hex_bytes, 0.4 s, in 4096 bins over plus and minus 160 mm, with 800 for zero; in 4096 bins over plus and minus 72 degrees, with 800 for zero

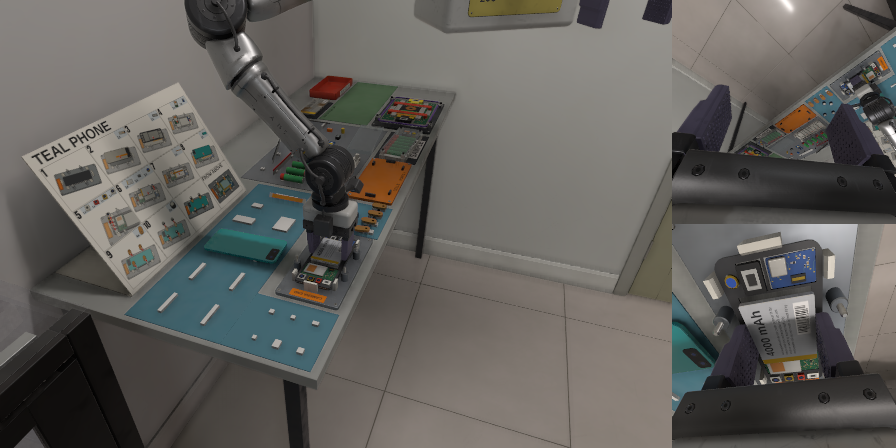R -12 574 761, 0 100 0, 94 0 -34, 57. L 383 122 674, 0 100 0, -97 0 -24, 94. Base. Camera 1413, 0 56 83, 100 0 0

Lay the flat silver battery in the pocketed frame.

7FE7FF84D800800800711800800800800800800000800800800
